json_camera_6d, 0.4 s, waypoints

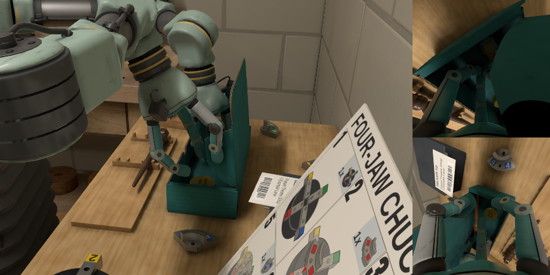R -11 31 696, 43 84 32, -77 17 61, 45, tips 0 -32 147, 26 15 146, -25 15 146. L 14 33 890, 16 93 34, 97 -9 -21, 0, tips 0 6 147, 7 -3 145, -5 -4 145. Camera 430, 2 -90 -43
{"right": {"position": [-0.011, 0.031, 0.696], "rotation": [-0.464, 0.510, -0.725, -0.772, 0.169, 0.613], "gripper": 0.045, "thumb": [0.000, -0.032, 0.147], "index": [0.026, 0.015, 0.146], "middle": [-0.025, 0.015, 0.146]}, "left": {"position": [0.014, 0.033, 0.890], "rotation": [0.167, -0.364, 0.916, 0.973, -0.088, -0.212], "gripper": 0.000, "thumb": [0.000, 0.006, 0.147], "index": [0.007, -0.003, 0.145], "middle": [-0.005, -0.004, 0.145]}}

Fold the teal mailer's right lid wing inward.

{"right": {"position": [0.015, 0.013, 0.723], "rotation": [-0.445, 0.534, -0.719, -0.737, 0.238, 0.632], "gripper": 0.041, "thumb": [0.000, -0.026, 0.146], "index": [0.026, 0.015, 0.146], "middle": [-0.026, 0.015, 0.146]}, "left": {"position": [0.014, 0.046, 0.898], "rotation": [0.165, -0.368, 0.915, 0.975, -0.080, -0.208], "gripper": 0.000, "thumb": [0.000, -0.006, 0.141], "index": [-0.004, 0.002, 0.139], "middle": [0.007, 0.004, 0.139]}}
